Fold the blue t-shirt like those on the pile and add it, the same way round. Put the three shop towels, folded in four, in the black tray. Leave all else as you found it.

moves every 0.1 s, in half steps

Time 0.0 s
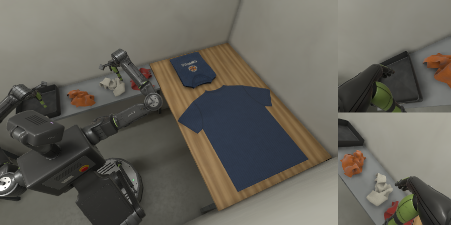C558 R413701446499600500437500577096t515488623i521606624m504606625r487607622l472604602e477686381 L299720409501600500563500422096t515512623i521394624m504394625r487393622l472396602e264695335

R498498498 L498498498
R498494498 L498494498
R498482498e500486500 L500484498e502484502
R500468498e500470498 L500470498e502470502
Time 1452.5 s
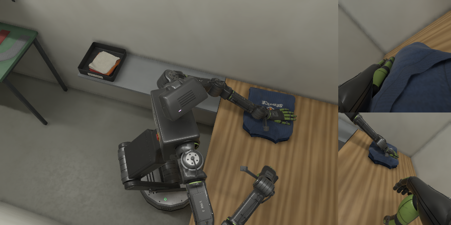C562 R609810328500600500567500574070t515504624i521589626m504589625r488590621l472591608e540771257 L673868428536593503407536492029t555396574i527357597m504347602r482355597l460377584e567810459

L497512502501500502500l501503502
L497514502l500501501
L497516502r500501502l500500501
L497518502t501501501
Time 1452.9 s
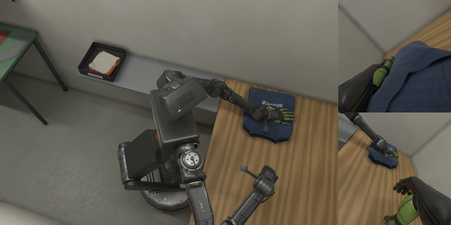C562 R609810328500600500567500574070t515504624i521589626m504589625r488590621l472591608e540771257 L673868428537593503408537492029t555395573i527357597m504347602r482354596l460377583e567810458

L498498501500500500500l501501503
L497498502500500503500t501502502l501503504
Lr500502502l501503504
hold
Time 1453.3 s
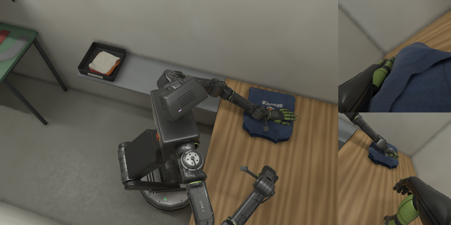C562 R609811328500600500567500574070t515504624i521589626m504589625r488590621l472591608e540771257 L673868428537593503407537492030t555396575i527357597m504347602r482355598l460378586e567810458

hold
hold
L497494502500500503500t502501501l500501502
L496484501
L497472502r500501501
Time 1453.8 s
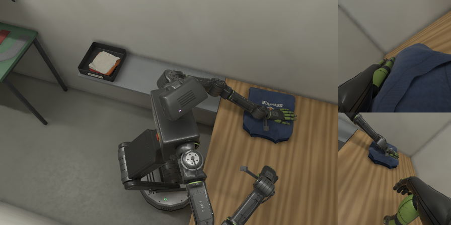C562 R609811328500600500567500574070t515504624i521589626m504589625r488590621l472591608e540771257 L673867428536593503407537492030t556397575i527357597m504347602r482356598l460378586e567810459

L498462501
L498452501t500499499r500500499l500499498
L496448501t499499499r500499499
L493446500
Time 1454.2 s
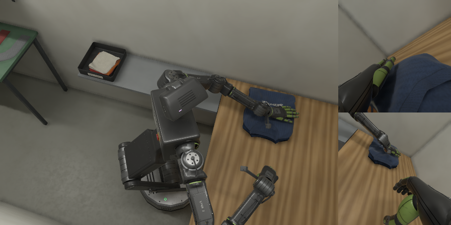C562 R609810328500600500567500574070t515504624i521589626m504589625r488590621l472591608e540771257 L673858428536593503407536492030t557397575i527357597m504347602r482356598l460378586e567807464

L489446495l500499499
L487450495e504478519
L484454492e503478518
L480460492500500503500
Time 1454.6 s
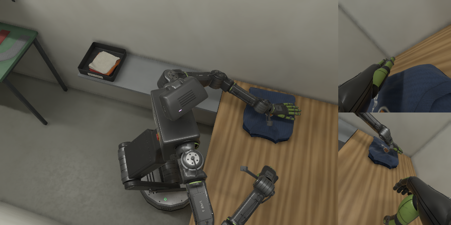C562 R609810328500600500567500574070t515504624i521589626m504589625r488590621l472591608e540771257 L671847427536593503407536492030t556396575i527357597m504347602r482355598l460377585e567803468

L476466490499502506500
L473466490500502507500
L468468486500502507500
L462472485499502508500
